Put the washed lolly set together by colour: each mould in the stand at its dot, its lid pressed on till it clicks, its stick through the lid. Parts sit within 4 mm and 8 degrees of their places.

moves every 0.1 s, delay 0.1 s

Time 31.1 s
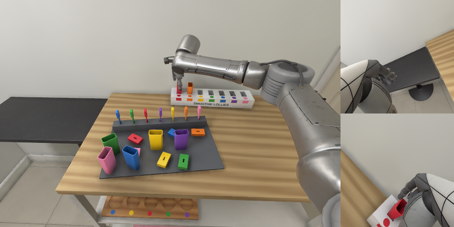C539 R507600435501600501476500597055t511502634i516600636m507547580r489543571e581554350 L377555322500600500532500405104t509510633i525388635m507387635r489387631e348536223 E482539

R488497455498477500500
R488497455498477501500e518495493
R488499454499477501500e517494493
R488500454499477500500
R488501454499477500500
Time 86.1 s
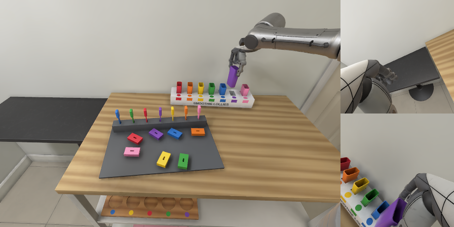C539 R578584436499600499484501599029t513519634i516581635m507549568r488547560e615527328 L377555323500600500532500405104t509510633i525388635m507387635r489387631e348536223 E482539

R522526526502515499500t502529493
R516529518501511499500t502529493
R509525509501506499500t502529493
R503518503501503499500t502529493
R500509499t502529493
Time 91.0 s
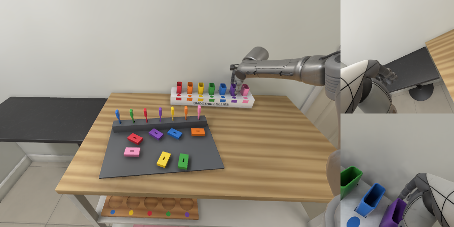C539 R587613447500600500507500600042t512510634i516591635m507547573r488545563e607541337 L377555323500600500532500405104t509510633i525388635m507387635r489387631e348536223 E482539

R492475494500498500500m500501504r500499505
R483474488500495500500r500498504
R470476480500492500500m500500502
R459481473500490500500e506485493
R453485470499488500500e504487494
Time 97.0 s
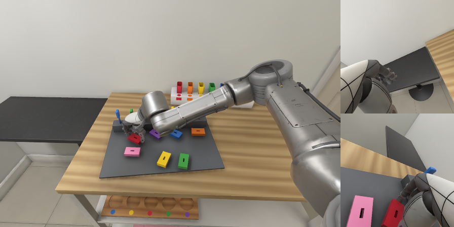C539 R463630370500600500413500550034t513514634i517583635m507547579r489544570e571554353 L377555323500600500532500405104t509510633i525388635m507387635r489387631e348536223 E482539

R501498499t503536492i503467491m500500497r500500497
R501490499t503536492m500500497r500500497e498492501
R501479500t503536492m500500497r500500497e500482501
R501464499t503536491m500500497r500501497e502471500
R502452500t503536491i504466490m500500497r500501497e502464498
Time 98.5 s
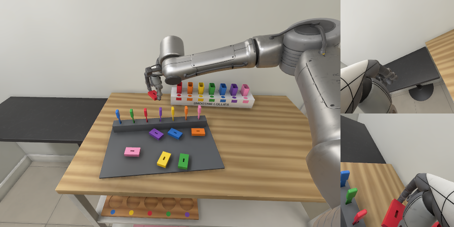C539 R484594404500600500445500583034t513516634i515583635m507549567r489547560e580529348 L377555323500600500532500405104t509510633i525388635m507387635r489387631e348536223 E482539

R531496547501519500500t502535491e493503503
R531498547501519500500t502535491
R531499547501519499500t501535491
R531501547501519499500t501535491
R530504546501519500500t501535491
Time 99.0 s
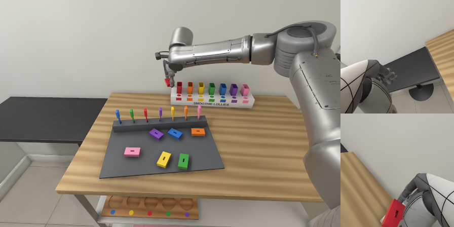C539 R500593430500600499476501597034t513516634i515583635m507549567r489547560e578531349 L377555322500600500532500405104t509510633i525388635m507387635r489387631e348536223 E482539

R529507545501518500500t501535491
R525510538501515499500t501535491e473514507
R520513530501512499500t501535491e474515506
R513512519502508499500t500535491e480514505
R507512509502505499500t500535491e487512503
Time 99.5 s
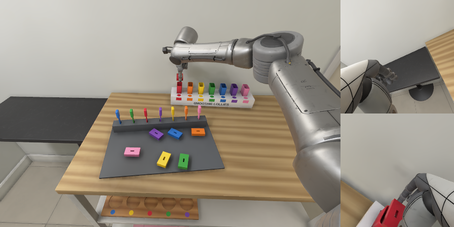C539 R513597450500600499504501600034t513516634i515583635m507549567r489547560e567537352 L377555322500600500532500405104t509510633i525388635m507387635r489387631e348536222 E482539

R503507502t500535491
Rt500535491
Rt500535491
Rt500535491
Rt500535491
Rt499535491
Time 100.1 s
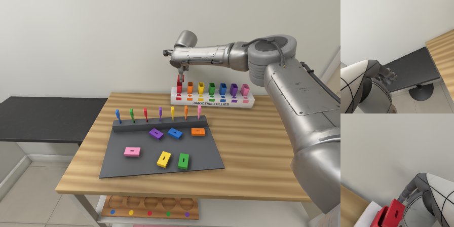C539 R514600452501600500506500600034t513516634i515583635m507549567r489547560e565539353 L377555322500600500532500405104t509510633i525388635m507387635r489387631e348536223 E482539

R500499499t499535491
R500499498t499535491
R500499498t499535491
Rt499535491
Rt499535491
Rt499535491i506465490
R500501499499500501500t498535491
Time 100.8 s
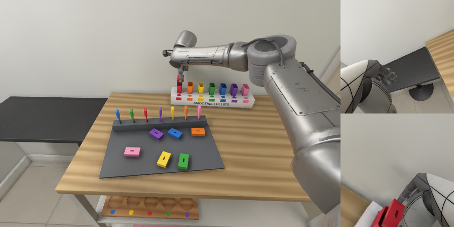C539 R513600452501600500506500600034t513516634i515583635m507549567r489547560e565539353 L377555322500600500532500405104t509510633i525388635m507387635r489387631e348536223 E482539

R499505501499499501500t498535491
R498508501499499501500t498535491
R499509501t498535491i504466490
R499509500t499535491
R500508499t498535491
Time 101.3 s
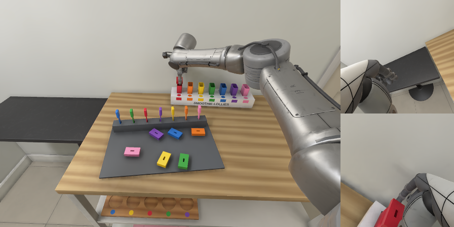C539 R512604452499600499506501600034t513516634i518583635m507549567r489547560e563541353 L377555322500600500532500405104t509510633i525388635m507387635r489387631e348536223 E482539

R501506498t498535491
R502506498t499535491
R502506499t499535491
R501508499t499535491
R501509499t499535491
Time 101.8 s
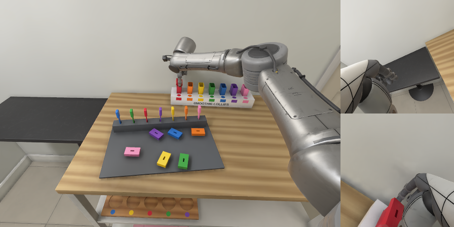C539 R512606453499600499506501600034t513516634i519583635m507549567r489547560e562544354 L377555322500600500532500405104t509510633i525388635m507387635r489387631e348536223 E482539

R501509499t499535491
R501510499t500535491
Rt500535491
Rt500535492
Rt500535492
Rt500535492
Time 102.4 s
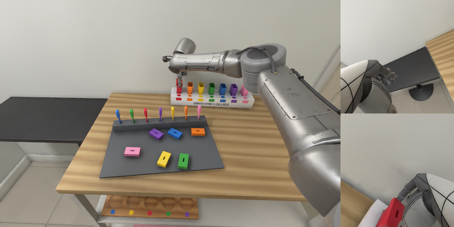C539 R512607453499600500506500600034t513515634i518583635m507549567r489547560e562544354 L377555323500600500532500405104t509510633i525388635m507387635r489387631e348536224 E482539

R501508499t500518497i501483497
R501507499t500500499i500499500
R500505499t500499500i500501500
R501503498
R501499498t500500501i500501500
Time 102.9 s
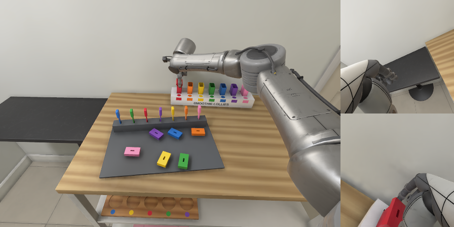C539 R512608453499600499506501600037t512513633i518584635m507549567r489547560e562545354 L377555323500600500532500405104t509510633i525388635m507387635r489387631e348536223 E482539

R501496498
R501495498t499496500i500505500m500500501
Rt499494499i499508500m500499506r500498505
R501494499t499492499i499511500
R501487499t499491500i499512500m500500506r500499506
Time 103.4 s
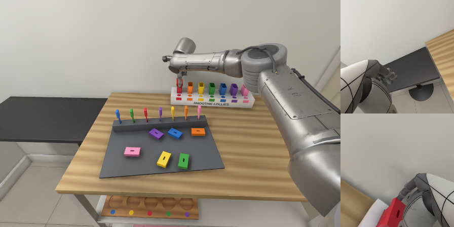C539 R512607453499600499506501600043t512510634i518589635m507549569r489546561e562544354 L377555322500600500532500405104t509510633i525388635m507387635r489387631e348536223 E482539

R502481495500498500500t499491500i499511500m500500506r500499506
R504480488500494499500i499506500m500499506e510486499
R506482479500487497500r500499504e523482495
R508485469500481496500
R510489461500476496500
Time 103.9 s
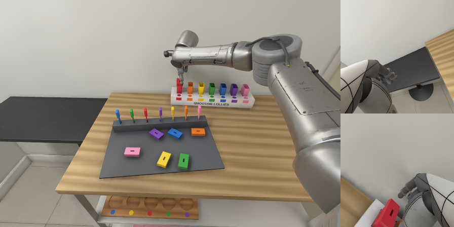C539 R513599448502600499496501600060t510499633i517603635m507547579r489544570e569537352 L377555322500600500532500405104t509510633i525388635m507387635r489387631e348536222 E482539

R511491458501474496500m500500501
R511494458501474495500
R511495458501474495500e535489483
R510497457501474496500e533489482
R511498457502474496500
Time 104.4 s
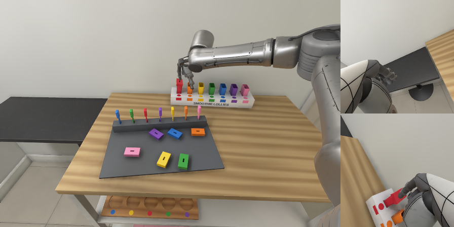C539 R519595428510599505452500588060t510499633i516603635m507547580r489544571e592530344 L377555322500600500532500405104t509510633i525388635m507387635r489387631e348536223 E482539

R511499457502473497500
R511501457502473497500
R511503457503474497500
R511504457503474497500
R512506457504474498500
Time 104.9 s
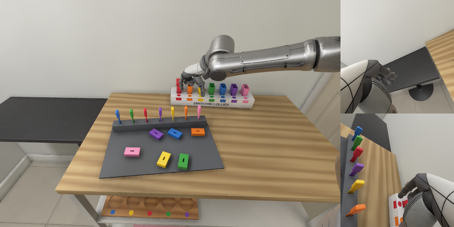C539 R524595406512598517417500556060t510499633i516603635m507547580r489544571e610527332 L377555323500600500532500405104t509510633i525388635m507387635r489387631e348536223 E482539

R512509457504474499500e522495478
R512513459503475499500
R511518462503477499500
R508526470503481499500
R505533481501488500500
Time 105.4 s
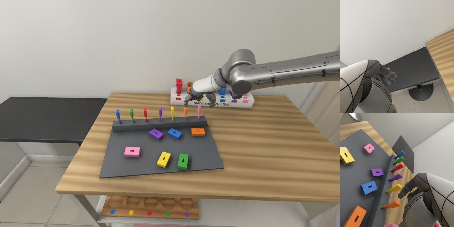C539 R530601385504596529401500513060t510499633i516603635m507547580r489544571e622526321 L377555323500600500532500405104t509510633i525388635m507387635r489387631e348536223 E482539

R503538491500494500500
R501540496
R500534498
R500524498
R501512499
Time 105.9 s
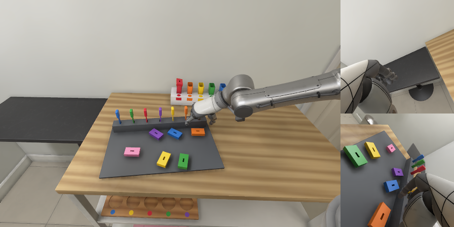C539 R531620380501595531400500501060t510499633i516603635m507547580r489544571e623534322 L377555323500600500532500405104t509510633i525388635m507387635r489387631e348536223 E482539

R501504499
hold
hold
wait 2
R500504499t501506501i500496500
R499509499t502509501i500493500
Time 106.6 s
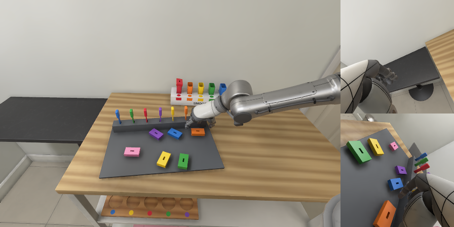C539 R531623380501595531400500502060t510499633i516603635m507547580r489544571e623536323 L377555323500600500532500405104t509510633i525388635m507387635r489387631e348536223 E482539

R499513499t502512500i500490500
R500513499t502511500i500490500
R501510499t502510500i500489500
R500506499t502510500i500489500
Rt502509500i500489500
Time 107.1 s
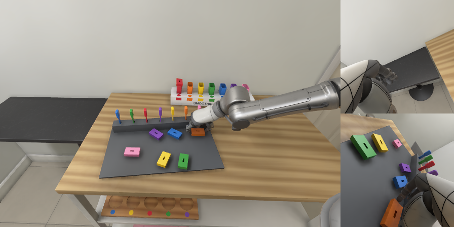C539 R531629380501595531400500502038t513514634i516589635m507547580r489544571e622540325 L377555323500600500532500405104t509510633i525388635m507387635r489387631e348536223 E482539

R500499499t500503500i501495500
R500491499t501516498i502483498m500500497r500500497e499492500
R500481499t502530494i503470493e498485499
R500463499t502533492i503467491m500500496r500500497
R501449499500501500500t503535491i504465490m500500497r500500497
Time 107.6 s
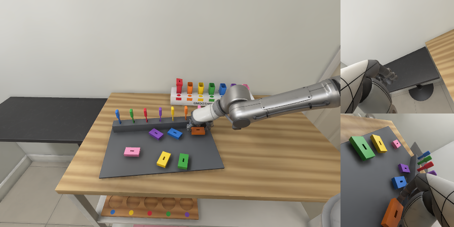C539 R531626380501595531400500502033t513516634i517585636m507547578r489544569e622537324 L377555323500600500532500405104t509510633i525388635m507387635r489387631e348536223 E482539

R500445505500505500500t503535491m500500497r500500497
R499449513500509500500t503535491m500500497r500500497
R498457524500516500500t503535491m500500497r500501497
R498467533500521500500t503535491m500500497r500501497
R497477538500525500500t503535491m500500497r500501497e484497516
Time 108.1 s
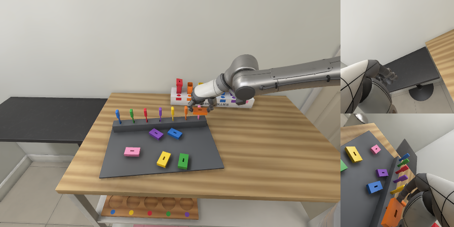C539 R531601386505595531401500515032t513517634i518584636m507547573r489544565e623527320 L377555323500600500532500405104t509510633i525388635m507387635r489387631e348536223 E482539

R497483540500527500500t503535491m500500497r500501497
R497489540501527500500t503535491m500501497
R498493541501527500500t503535491r500501498
R498496542501527500500t503535491m500501498
R498498542501528499500t503535491
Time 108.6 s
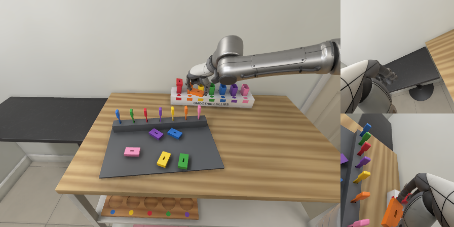C539 R530592407518595524419500559033t513517634i518584636m507548569r489546561e613527330 L377555323500600500532500405104t509510633i525388635m507387635r489387631e348536223 E482539

R497501542502528499500t503535491e463507527
R497502542502527500500t504535491
R498504542501527500500t504535491
R499506542501527499500t504535491
R499508542501527499500t504535491
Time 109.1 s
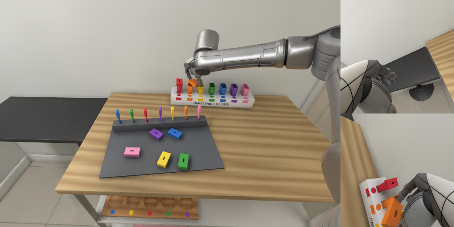C539 R529593429527596512458501591033t513517634i518584636m507548567r489546560e594531343 L377555323500600500532500405104t509510633i525388635m507387635r489387631e348536223 E482539

R499510540502526499500t504535491
R499511534502522499500t504535491e447517517
R499511527501518499500t504535491e449516513
R500509517501512499500t504535491
R500508509502507499500t504535491
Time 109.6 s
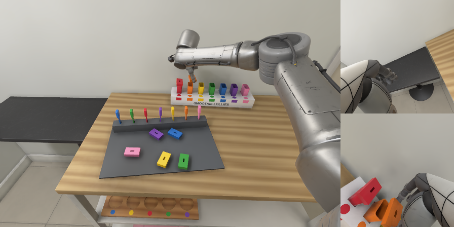C539 R528598448530595499500501600033t513517634i518584636m507548567r489546560e568538352 L377555322500600500532500405104t509510633i525388635m507387635r489387631e348536222 E482539

R502505503t504535491i502465490
R502502500t505535491
Rt505535491
Rt505535490
Rt505535490
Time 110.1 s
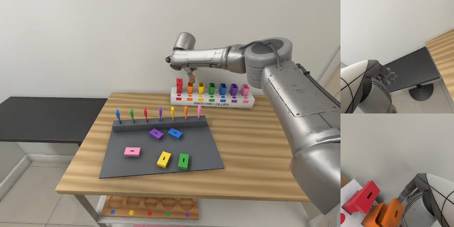C539 R528600451531595498507500600033t513517634i515584635m507548567r489546560e563541353 L377555322500600500532500405104t509510633i525388635m507387635r489387631e348536222 E482539

R500503500t505535491
R498507500500501500500t505535491
R498509500t504535491
R499508500t504535491
R501506500t504535491
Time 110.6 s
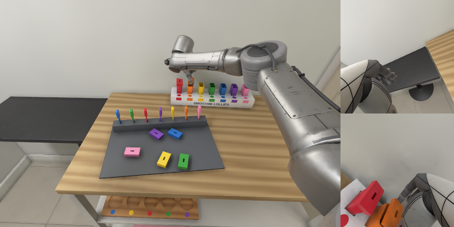C539 R527604451531595498507500600033t513517634i515584635m507548567r489546560e562543353 L377555322500600500532500405104t509510633i525388635m507387635r489387631e348536222 E482539

R501506499t504535491
R501506498t504535491
R500507498t504535491
R501507499t504535491
R501506499t504535491
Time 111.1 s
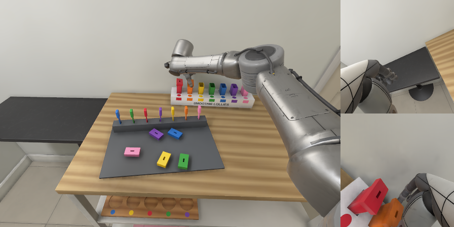C539 R527607452531595498507500600033t513517634i515584635m507548567r489546560e561545354 L377555322500600500532500405104t509510633i525388635m507387635r489387631e348536223 E482539

R501507499t503535491
R501507499t503535491
R502507499t503535491
Rt503535491
Rt503535491
Rt503535491
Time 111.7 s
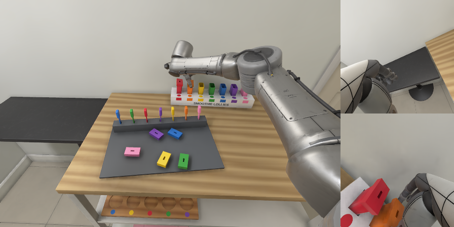C539 R527607452531595498507499600033t513517634i515584635m507548567r489546560e561546354 L377555323500600500532500405104t509510633i525388635m507387635r489387631e348536223 E482539

Rt503535491
Rt502532492i505468492
Rt500515498i502485498
R502505499t500499500i499500500
R502503499i500501500
hold
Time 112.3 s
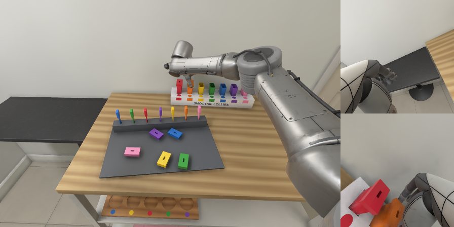C539 R527608452531595498507499600035t513515634i514585635m507548567r489546560e561546354 L377555323500600500532500405104t509510633i525388635m507387635r489387631e348536223 E482539

R502499498t500501500i501500500
R502496498t500499500i500502500
Rt499495500i500505500m500499502r500499502
R501497499t499492500i501509500m500499506r500499506
R501492499t499492500i501510500m500498508r500499507
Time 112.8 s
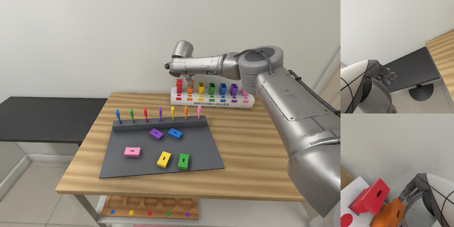C539 R527608451531595498507500600039t512513634i515588635m507548568r489546560e561546354 L377555322500600500532500405104t509510633i525388635m507387635r489387631e348536223 E482539

R500485498t499492500i501510500m500499508r500499506
R497480498501500504500t499492500i501509500m500500506r500499505
R494480498501499509500i500505500m499501504r500499504
R488483499502498517500i500502500e513493498
R481488500503496524500e519497497
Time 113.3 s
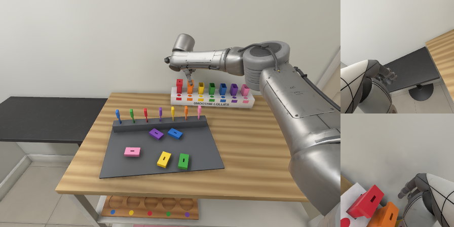C539 R525601451525597499507499600059t510500634i516603635m507547579r489544570e564542353 L377555322500600500532500405104t509510633i525388635m507387635r489387631e348536222 E482539

R480493500503496526500m500500501r500500501
R482497500502496524500
R487502500502497518500
R492504499501499511500
R496504499501500506500
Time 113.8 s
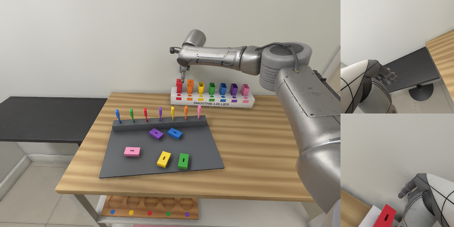C539 R514598452486599503501497600060t510499634i516603635m506547580r489544571e574543352 L377554322500600500532500405104t509510633i525388635m507387635r489387631e348536223 E482539

hold
hold
hold
R500506500497502491500i500499500
R499512501495505484500t500503500i500496500
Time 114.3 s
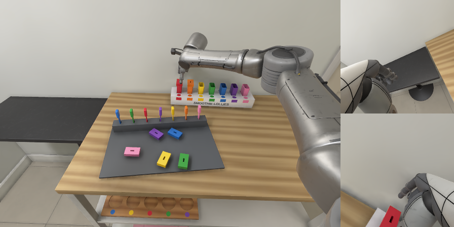C539 R512599452481598504501496600060t510499634i516603635m506547580r489544571e575544351 L377554322500600500532500405104t509510633i525388635m507387635r489387631e348536223 E482539

R497514500497504486500t501507500i500493500
R498514499499502491500t501509500i500491500
R501512499t502510500i500490500
R502507499500501499500t502510500i500489500
R502503499t502510500i500489500
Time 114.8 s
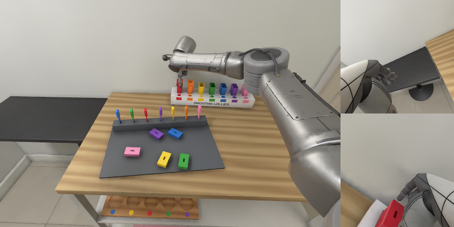C539 R513606452500600500506500600045t512508634i516593635m506547580r489544571e564546353 L377555322500600500532500405104t509510633i525388635m507387635r489387631e348536223 E482539

R501499499t501510500i500489500
R501491499t499498500i500499500
R502484498t500510499i501488498m500500498r500500498
R503482498t501524496i503475495m500500496r500500497
R504485498500499500500t503535492i504467491r500500497e499491499
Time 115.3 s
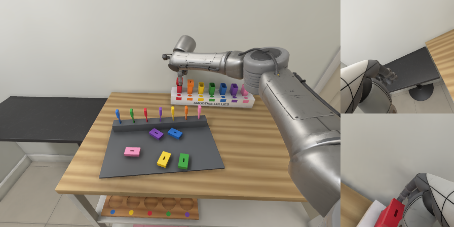C539 R513604452500600500507500600036t512514634i516584635m506547580r489544571e564545353 L377555322500600500532500405104t509510633i525388635m507387635r489387631e348536222 E482539

R503491498t503534492m500500497r500500497
Rt503536491i504466490m500500497r500500497
Rt503535491m500500497r500500497
Rt503535491m500500497r500500497
Rt503535491m501500497r500501497
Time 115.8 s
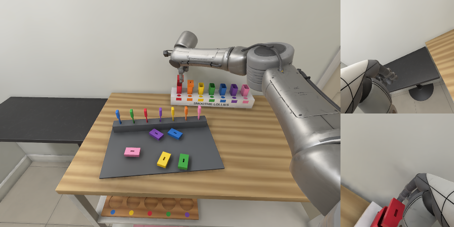C539 R514601452500600500506500600033t513516634i516583635m506547574r489544566e565543353 L377555322500600500532500405104t509510633i525388635m507387635r489387631e348536222 E482539

R499502499499501500500t503535491m501500497r500501497
R498506499499502500500t503535491m500500497r500501497
R498509499499502500500t503535491m500501497r500501498
R500509499t503535491r500501498
R501507499t503535491r500501499
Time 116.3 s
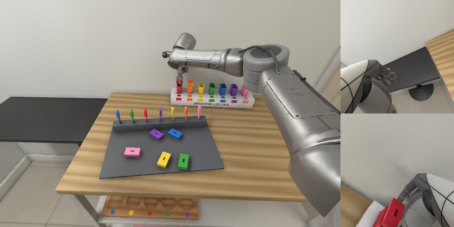C539 R513603452500600498508502600033t513516634i516583635m507548569r489545561e563545353 L377555322500600500532500405104t509510633i525388635m507387635r489387631e348536222 E482539

R501505498t503535491
R501504498t503535491
R501504499t503535491
R501505499t503535491
R501505499t503535491
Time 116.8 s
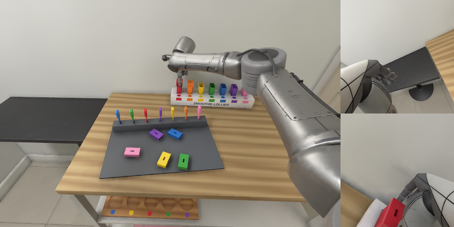C539 R513607452500600498508502600033t513516634i516583635m507548568r489546560e562547354 L377555322500600500532500405104t509510633i525388635m507387635r489387631e348536222 E482539

R501505498t503535491
R501505498t502535491
R501506499t502535491
R500506499t502535491
Rt502535491
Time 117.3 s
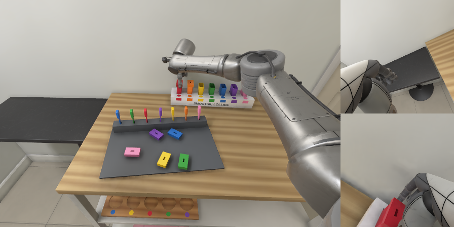C539 R513608453500600499508501600033t513516634i516583635m507548568r489546560e562548354 L377555323500600500532500405104t509510633i525388635m507387635r489387631e348536223 E482539

R501506499t502535491
Rt502535491
Rt502535491
Rt501527495i503474494
R501505499t500509499i501491499
R501504499t500499500i500501500
R501503499
R501501498
Rt500499500i500501500
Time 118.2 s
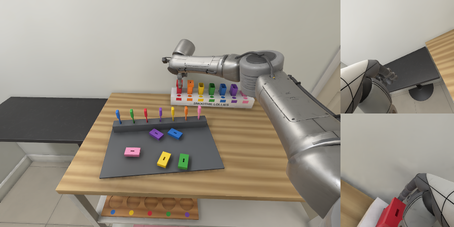C539 R513609453500600498508502600037t513513634i516585635m507548568r489546560e562548354 L377555323500600500532500405104t509510633i525388635m507387635r489387631e348536223 E482539

R501496498t500498500i500502500
Rt499495500i500507500m500499503r500499503
R501496499t499493500i500509500m500500506r500498506
R501491499t499492500i501510500m500500506r500497507
R501483498t498491500i500510500m500500507r500499506
